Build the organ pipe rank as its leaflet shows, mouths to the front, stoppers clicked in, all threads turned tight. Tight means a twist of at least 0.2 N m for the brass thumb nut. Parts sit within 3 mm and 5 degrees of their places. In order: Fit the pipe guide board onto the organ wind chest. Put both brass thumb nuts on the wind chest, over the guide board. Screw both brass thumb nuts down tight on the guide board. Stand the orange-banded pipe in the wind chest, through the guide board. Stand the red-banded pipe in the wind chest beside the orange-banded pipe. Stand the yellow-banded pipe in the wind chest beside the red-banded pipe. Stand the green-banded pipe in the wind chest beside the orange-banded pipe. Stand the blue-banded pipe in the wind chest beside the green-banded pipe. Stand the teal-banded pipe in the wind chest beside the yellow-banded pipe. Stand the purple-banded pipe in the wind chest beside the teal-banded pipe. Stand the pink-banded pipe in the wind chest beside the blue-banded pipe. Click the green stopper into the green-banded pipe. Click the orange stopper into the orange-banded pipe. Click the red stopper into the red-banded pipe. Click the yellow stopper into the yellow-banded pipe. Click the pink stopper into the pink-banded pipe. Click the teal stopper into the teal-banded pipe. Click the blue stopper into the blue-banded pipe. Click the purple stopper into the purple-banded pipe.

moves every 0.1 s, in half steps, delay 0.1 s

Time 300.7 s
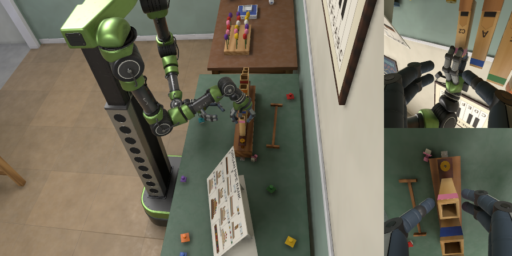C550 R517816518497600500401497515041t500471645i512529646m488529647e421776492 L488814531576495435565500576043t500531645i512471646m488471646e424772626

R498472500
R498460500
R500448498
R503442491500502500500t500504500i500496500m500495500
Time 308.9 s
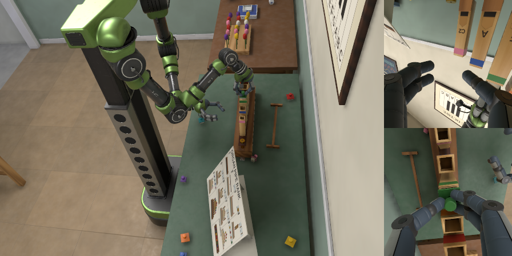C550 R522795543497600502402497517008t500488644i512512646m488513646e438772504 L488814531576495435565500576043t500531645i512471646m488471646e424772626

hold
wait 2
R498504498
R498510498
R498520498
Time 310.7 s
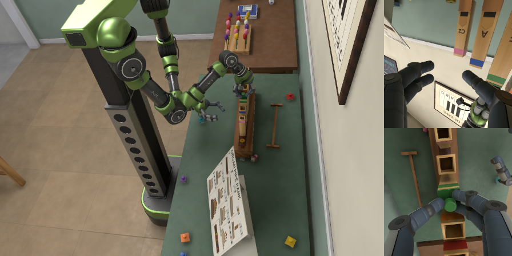C550 R522797543497600502402497517016t500484644i512516645m488517646e437772504 L488815531576495435565500576043t500531645i512471646m488471646e424772626

R496470501t500491502i500507501m500506501
R498452500t500497500m500502500
R498444500t500501500
R498454498t500501500
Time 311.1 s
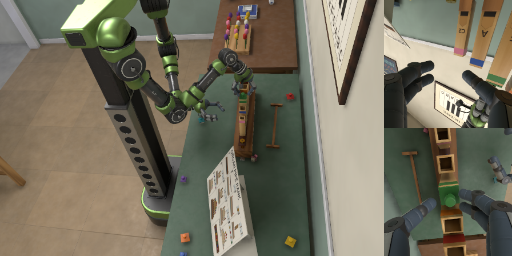C550 R522793543497600502402497517035t500473646i512525646m488525647e438771505 L488814531576495435565500576043t500531645i512471646m488471646e424772626

hold
hold
hold
hold
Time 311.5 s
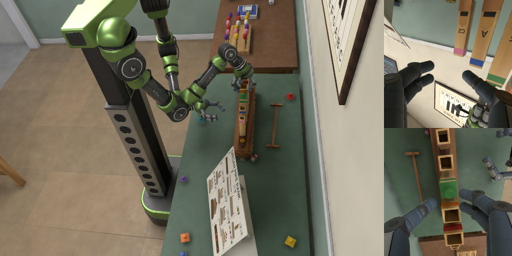C550 R522788543497600502402497517034t500474646i512525647m488525646e440771506 L488814531576495435565500576043t500531645i512471646m488471646e424772626

R498488498
R495480493500504500500t500504500i500496500m500496500
R477492459500520502500t500508498i500494499m500495499
R456514420501538506500t500503500i500497500m500498500
R439536390501554508500t500509497i500493498m500494498
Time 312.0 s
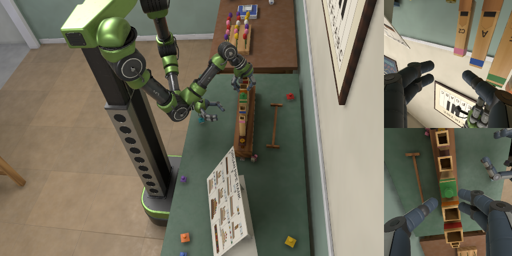C550 R521786542497600502402497520028t500477645i512522647m488522646e440771506 L488814531576495435565500576043t500531645i512471646m488471646e424772626

R432544380501558508500t500517494i500487496m500487496
R429548378499560508500t500498501i500501501m500500501
R428548380499560508500i500505502
R428548384499560506500
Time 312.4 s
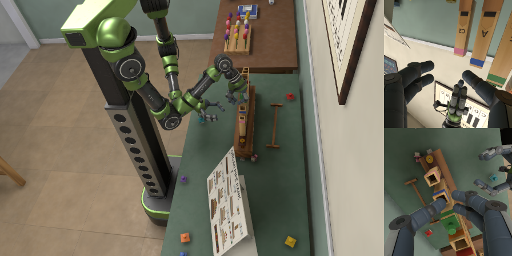C550 R509793520494600505416492554013t500486643i512515645m488516645e426776495 L488814531576495435565500576043t500531645i512471646m488471646e424772626

R426548384499560506500
R426550384497560507500
R426550384497562507500
R428550384495562507500
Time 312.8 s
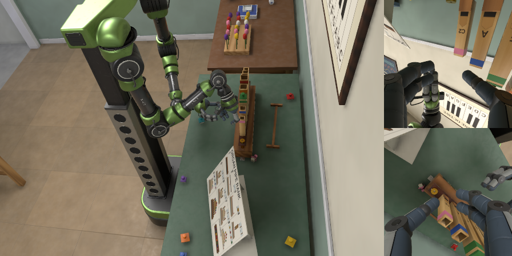C550 R497802501492599508440489579026t500478646i512521647m488520647e413777488 L488814531576495435565500576043t500531645i512471646m488471646e424772626

R428552384495562507500
R432552383495564507500
R434556383495564507500
R438556382493566507500
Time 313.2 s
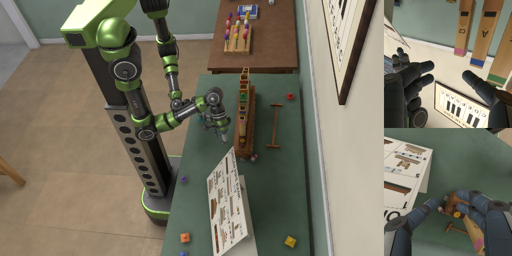C550 R487809484491599509469489594026t500478646i512521647m488520647e404777487 L488814531576495435565500576043t500531645i512471646m488471646e424772626

R440558382493566507500
R440560382491566508500
R440560382493566505500
R440560382491566506500
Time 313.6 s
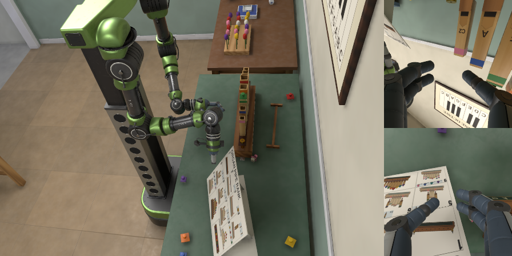C550 R475820461491599510512491599026t500478646i512521647m488520647e399777490 L488814531576495435565500576043t500531645i512471646m488471646e424772626

R438558382491566506500
R438558382490566504500
R438558382490566504500
R438558382490566502500
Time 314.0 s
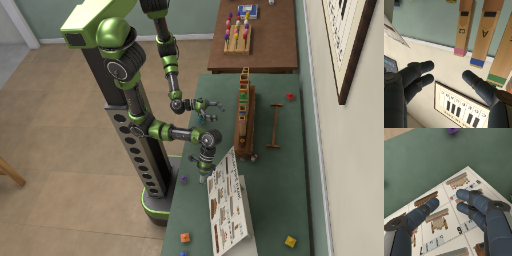C550 R465831442492599509549496587026t500478646i512521647m488520647e403777492 L488814531576495435565500576043t500531645i512471646m488471646e424772626

R436556383490564502500
R434556383490564502500
R432556383490564500500
R430554384490564500500
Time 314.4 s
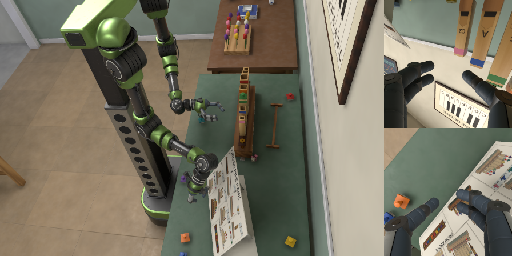C550 R456839425495600508575499566026t500478646i512521647m488520647e408777489 L488814531576495435565500576043t500531645i512471646m488471646e424772626

R431552386489564498500
R435548391489560498500
R441544402489554498500
R450536417491544497500
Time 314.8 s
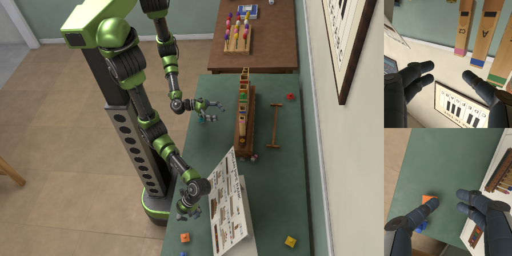C550 R444848406498600505594500534026t500478646i512521647m488520647e415777480 L488814531576495435565500576043t500531645i512471646m488471646e424772626

R459526436492536499500
R473516460494522499500
hold
R495500495
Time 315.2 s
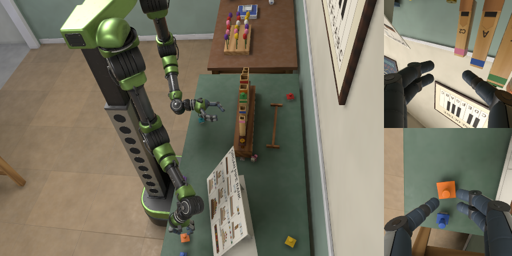C550 R437854393500600500599500511026t500478646i512521647m488520647e419775470 L488814531576495435565499576043t500531645i512471646m488471646e424772626

hold
R498498502500500500500
R498498502
R498508502
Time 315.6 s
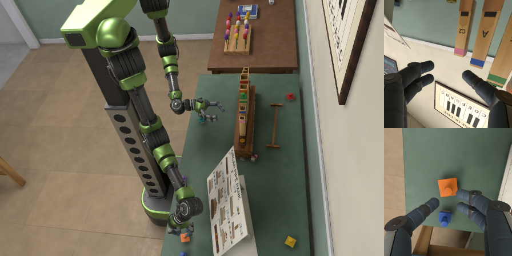C550 R436854393500600500599500510026t500478646i512521647m488520647e419775469 L488814531576495435565500576043t500531645i512471646m488471646e424772626

R498526502500498500500
R498540502500496500500
R496544503500494500500
R496538503500494500500
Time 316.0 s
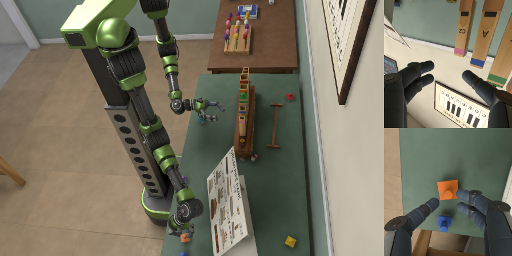C550 R436859393500600500599500512026t500478646i512521647m488520647e419775469 L488814531576495435565499576043t500531645i512471646m488471646e424772626

R496532503500494500500
R498524502t500505500i500495500m500495500
R498516502
R500510502t500505500i500494500m500495500
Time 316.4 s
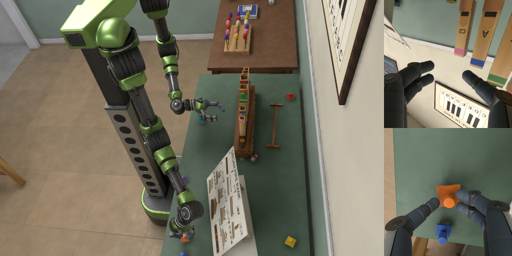C550 R436864393499600500599500515022t500480646i512519647m488519647e420774467 L488814531576495435565500576043t500531645i512471646m488471646e424772626

Rt500505500i500494500m500495500
Rt500503499i500498499m500498499
Rt500506498i500495498m500495498
Rt500502499i500498499m500498499
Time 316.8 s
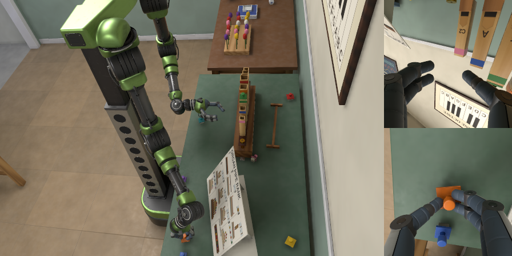C550 R436865393499600500599500515012t500485645i512514647m488514646e420774466 L488814531576495435565499576043t500531645i512471646m488471646e424772626

Rt500505499i500495499m500496499
R498496502t500507498i500494499m500495499
R498490502i500494498
R498480502i500493498m500495499
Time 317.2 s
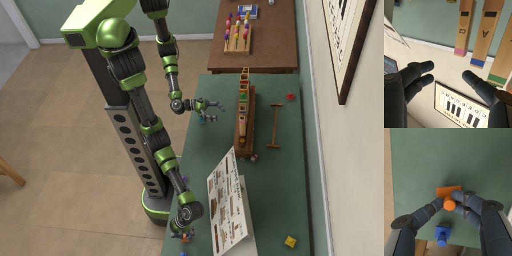C550 R436865393499600500599500515009t500487645i512513647m488512646e420774467 L488814531576495435565499576043t500531645i512471646m488471646e424772626

R498470500t500507497m500494498
R509458521500490500500
R531448556502470502500
R552440593505452503500i500493497
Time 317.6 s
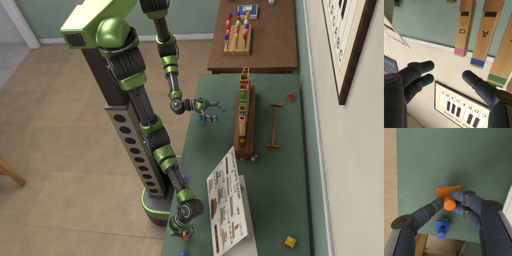C550 R437860394499600500598500517008t500487645i512513647m488512646e419775469 L488814531576495435565499576043t500531645i512471646m488471646e424772626

R565434611505442503500t500508497i500492497m500493498
R566432619505438503500t500509496i500491496m500493497
R566432619504438501500i500491497
R564434619506436501500
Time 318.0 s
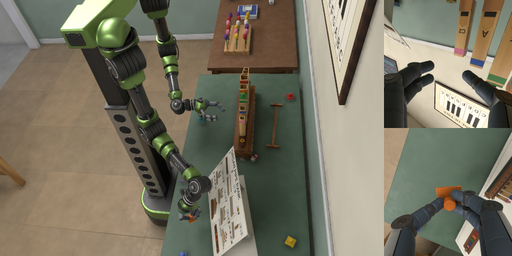C550 R448849412497600502588502548008t500487645i512512646m488511646e413777484 L488814531576495435565500576043t500531645i512471646m488471646e424772626

R562432618506438501500
R562432618506438501500
R562432618504438499500
R562432618504438499500
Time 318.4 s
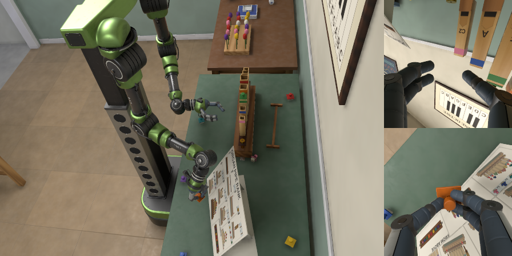C550 R460837434494600503561501579008t500487645i512512646m488511646e401777493 L488814531576495435565500576043t500531645i512471646m488471646e424772626

R560430620504438497500
R558430620506436497500
R558430620506436497500
R558430618505436495500
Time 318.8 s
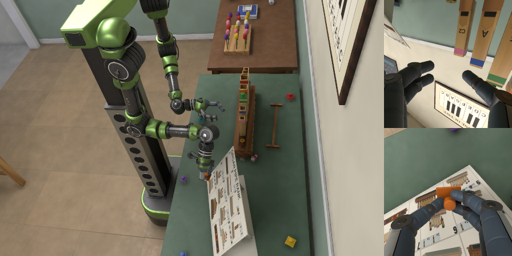C550 R470825454494600502529500596008t500487645i512512647m488511646e395776492 L488814531576495435565500576043t500531645i512471646m488471646e424772626

R558430620505436495500
R560432620505436493500
R560434620503436493500
R564434619503436493500
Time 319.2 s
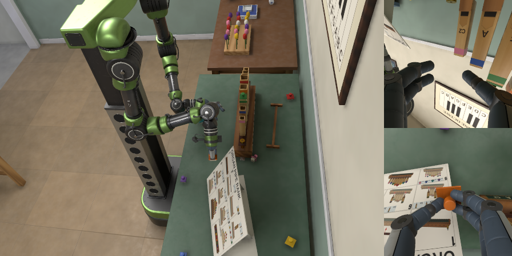C550 R479815471496600502497498600008t500487644i512512647m488511646e395776488 L488814531576495435565500576043t500531645i512471646m488471646e424772626

R566436619503436493500
R568436619503438493500
R568436619503440493500
R568434619501442494500
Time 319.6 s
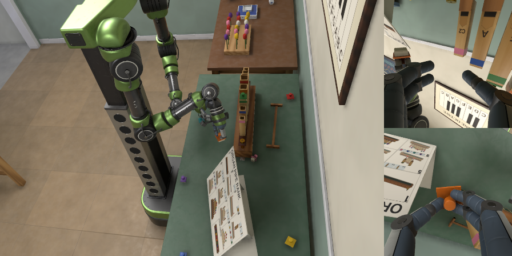C550 R490804491499600501462499592008t500487644i512512647m488511646e403777486 L488814531576495435565500576043t500531645i512471646m488471646e424772626

R566434619501444496500
R564432619501446496500
R562432618502448498500
R562432618500448498500
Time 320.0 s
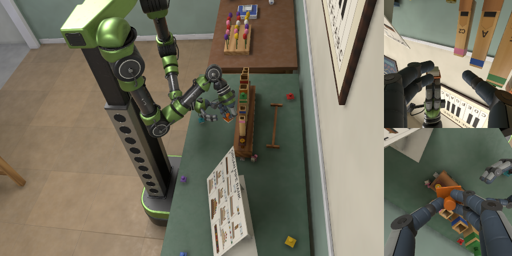C550 R503792513501600501431500573008t500487644i512512647m488511646e421776493 L488814531576495435565500576043t500531645i512471646m488471646e424772626

R560436620500448498500
R561442622500448500500
R559452626500446500500
R557468624500446500500
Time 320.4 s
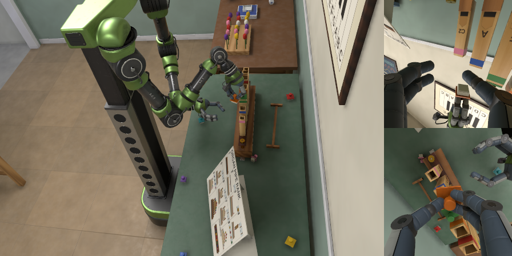C550 R514782534500600500412500548008t500487644i512512647m488511646e436772504 L488814531576495435565500576043t500531645i512471646m488471646e424772626

R552486619500448500500
R545502604500454502500t500508497m500493497
R536514585500464502500
R524516559502474502500
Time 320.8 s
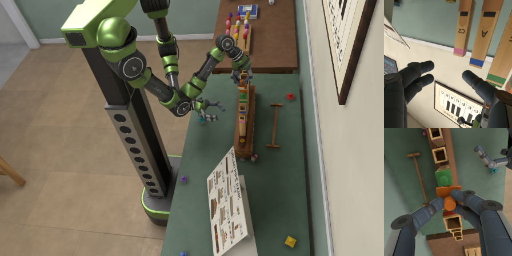C550 R521781551499600499403499525008t500487645i512512646m488511646e443768511 L488814531576495435565500576043t500531645i512471646m488471646e424772626

R511512531
hold
R498500500
hold
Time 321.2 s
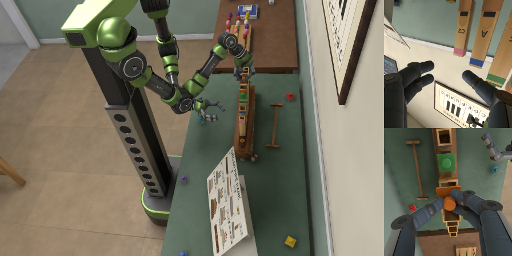C550 R524783557499600500401499516008t500487645i512512646m488511646e445766514 L488814531576495435565500576043t500531645i512471646m488471646e424772626

hold
R498510498500500502500
R498520498
R497526496
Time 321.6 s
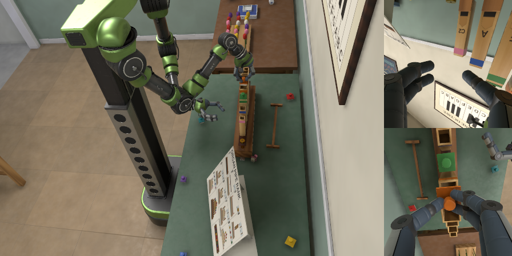C550 R524783557498600500401498516008t500487645i512512646m488511646e445766514 L488814531576495435565500576043t500531645i512471646m488471646e424772626

R497520496
R497516496
R498512498500500500500
R498512498
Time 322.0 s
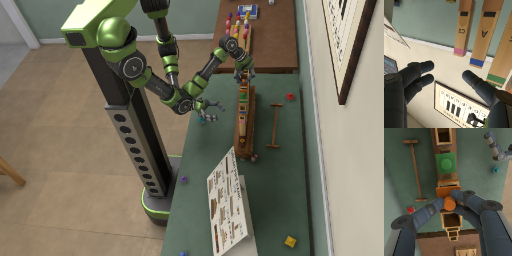C550 R524787557498600500401498516008t500487645i512512646m488511646e444767513 L488814531576495435565500576043t500531645i512471646m488471646e424772626

R498510498
R498508498
hold
hold
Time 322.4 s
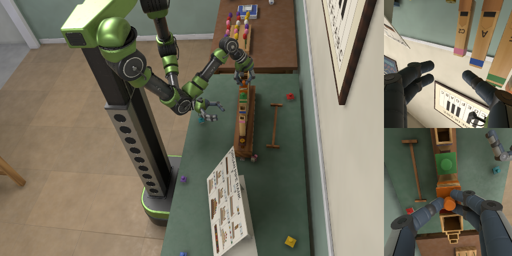C550 R524789557497600500401498516008t500487645i512512646m488511646e444767513 L488814531576495435565500576043t500531645i512471646m488471646e424772626

hold
R498504498
R498510498
R498520498
R498524498
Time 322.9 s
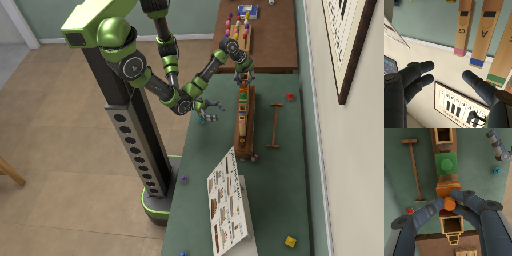C550 R524791557498600500401498516008t500487645i512512646m488511646e443768512 L488814531576495435565500576043t500531645i512471646m488471646e424772626

R496526499
R496530499
R496532499t500510496i500492497m500494498
R495528497t500507498i500494499m500495499
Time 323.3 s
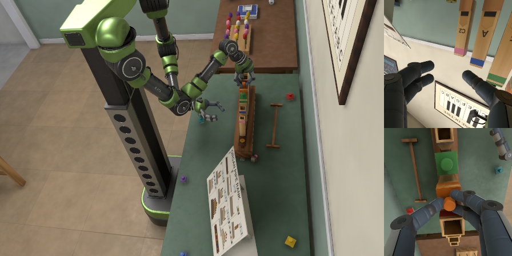C550 R524792557499600500401499516007t500487644i512512646m488511645e443768512 L487814531576495435565499576043t500531645i512471646m488471646e424772626

R495520497t500502500i500498500m500498500
R495512497t500499500i500500501m500501500
R498504498t500497500i500502500m500502500
R498498498t500496501i500504501m500504500
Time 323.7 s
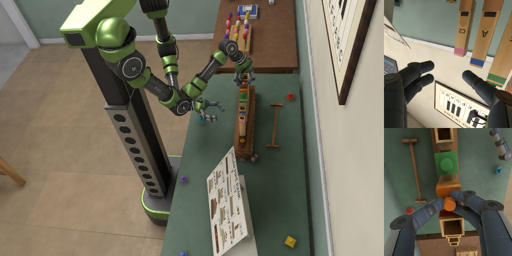C550 R524792557498600500401498516008t500487644i512512646m488511645e443768512 L487814531576495435565500576043t500531645i512471646m488471646e424772626

R498496498t500495501i500505501m500505500
R495494497t500488502i500513501m500513501
R496484499t500486501i500514500m500511501
R496470499t500488501i500510500m500508501
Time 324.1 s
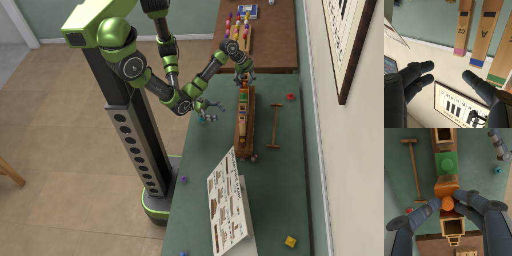C550 R524791557498600500401498516029t500476645i512523646m488522646e443768512 L488814531576495435565500576043t500531645i512471646m488471646e424772626

R498452498t500497500i500503500
R498442498t500502500
R498454498
Ri500499500
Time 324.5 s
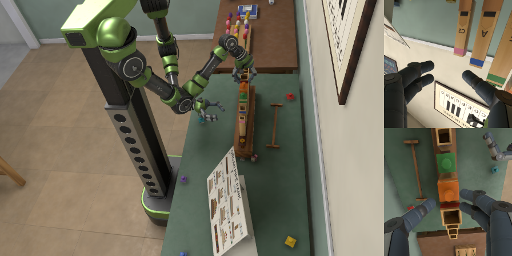C550 R524784557498600500401498516035t500473645i512526646m488525647e445767514 L488814531576495435565500576043t500531645i512471646m488471646e424772626

hold
hold
hold
hold
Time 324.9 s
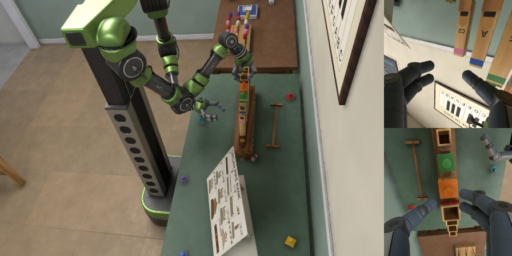C550 R524782557498600500401498516034t500474645i512525646m488525647e446766514 L488814531576495435565500576043t500531645i512471646m488471646e424772626

hold
hold
hold
R498488498 L505482503t500495500i500504500m500504500
R499476492 L511464508
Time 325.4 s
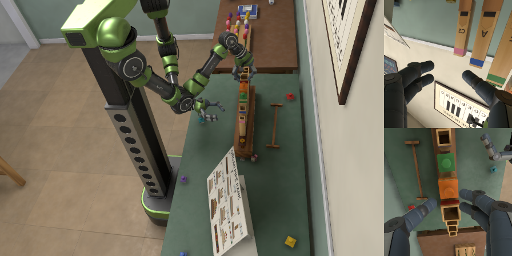C550 R524782557498600500401498516034t500474645i512525646m488525647e446766514 L488814531576495435565500576043t500531645i512471646m488471646e424772626

R510464460 L521440517m500504500
R520464424 L528426522t500496500i500504500m500504500
R529476394 L534408525t500496500m500504500
R531496381 L539396528t500496500i500504500m500504500
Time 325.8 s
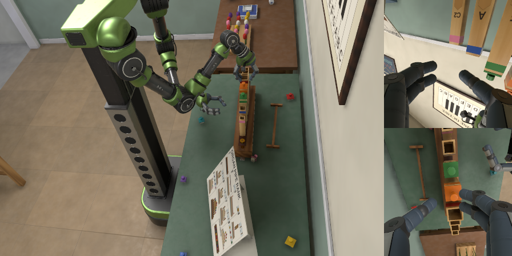C550 R527776547498600500401498516034t500474645i512525646m488525647e448766511 L493803535576495435565500576031t500525645i512476646m488476646e418770633

R530508386 L541386530t500497499i500501500m500502500
R528514400 L544386531t500488496i500509498m500509498
R523512417 L539392530t500497499i500501500m500502500
R518508434 L535406529t500490497i500508498m500508498
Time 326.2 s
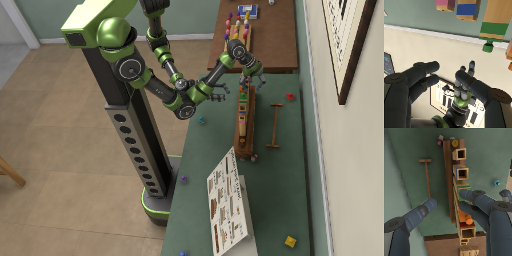C550 R532778531497600500401497516034t500474645i512525646m488525647e448767505 L499786539576496435565500576019t500517643i512481645m488481645e410767636

R510504460 L528422524t500506502i500498501m500497501
R503502479 L521438517
R499500494 L512460510i500496502
Lt500503501
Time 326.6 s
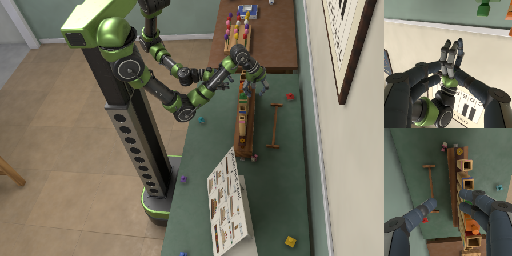C550 R534779525497600500401498516034t500474645i512525646m488525647e448768502 L505773543576495435565500576024t500521645i512480646m488480646e400765635

L500492500t500501501
hold
hold
L498500498
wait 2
L498500498
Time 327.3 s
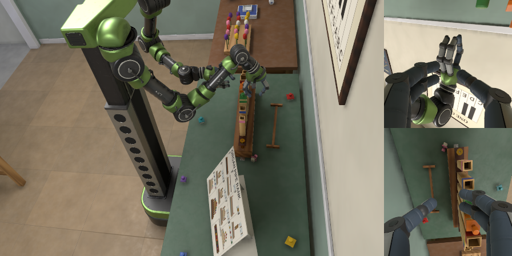C550 R534779525498600500401498516034t500474645i512525646m488525647e449768502 L505772543576495435565500576026t500522646i512479647m488480646e400765635

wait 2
B502503500
B507512500
L498500500 B514526500
B521539500
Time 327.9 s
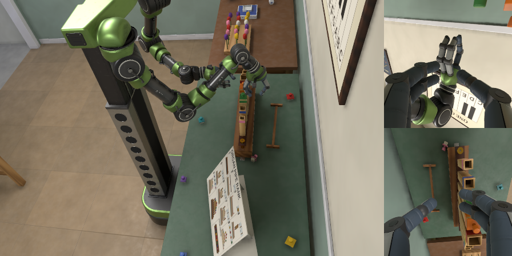C550 R535778526498600501401498516034t500474645i512525646m488525647e450768504 L506772545576495435565499576026t500522646i512479647m488480646e401765636

B526548501
B529553501
B529553501
B527549500
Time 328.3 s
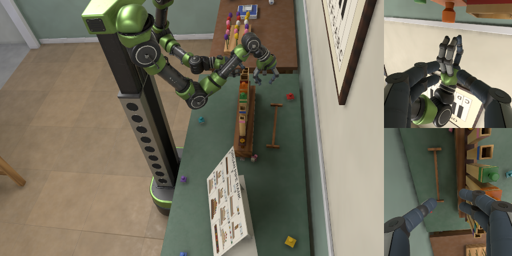C550 R550779546498600500401498516034t500474645i512525646m488525647e463768520 L521772565576495436564500576026t500522646i512479647m488480646e413764653

R492498491500500500500 B523541500
B517531500
B509517500
hold
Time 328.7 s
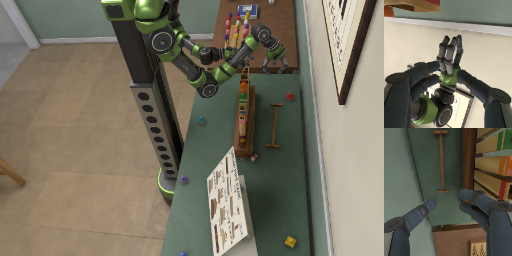C550 R562779561497600499401497516034t500474645i512525646m488525647e476768537 L533772580576495435565500576026t500522646i512479647m488480646e428765670

hold
hold
hold
hold
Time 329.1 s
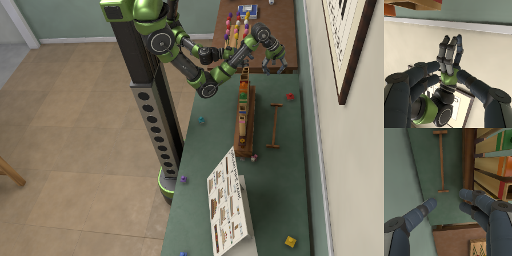C550 R560779559498600500401498516034t500474645i512525646m488525647e476768537 L532772578576495435565499576026t500522646i512479647m488480646e428765670

hold
hold
hold
hold
